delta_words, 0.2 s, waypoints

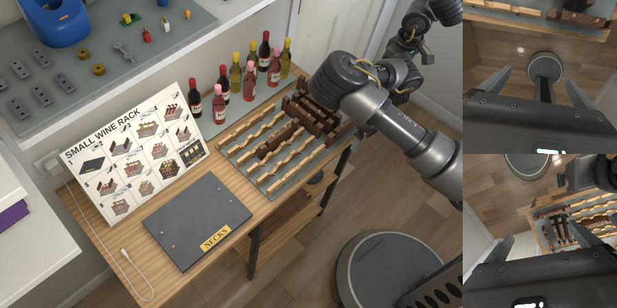R 483 876 847, 0 100 0, -80 0 -60, 110. L 427 1016 710, 0 100 0, 80 0 60, 110. Base. Camera 1216, 0 84 54, 100 0 0

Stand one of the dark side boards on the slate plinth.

R right 1 up 1 L right 1 near 1 B501500501
